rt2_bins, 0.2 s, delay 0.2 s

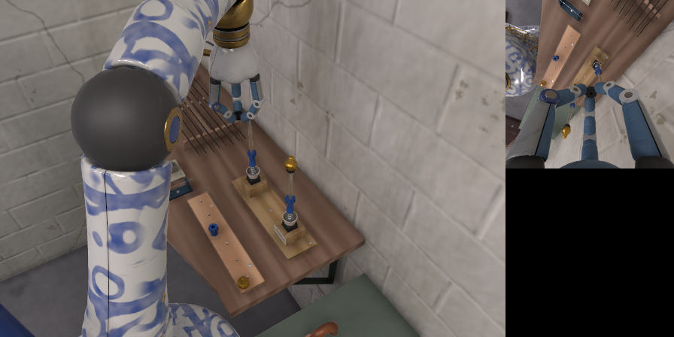R 427 258 240, 0 2 -100, 100 -8 0, 13, tips 0 -14 146, 15 8 147, -12 7 146. Camera 87 -256 699, 41 58 -70, 78 -62 -5

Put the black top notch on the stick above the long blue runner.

0 132 128 127 128 126 131 255 128 128 128 128 128 128 128 128 128
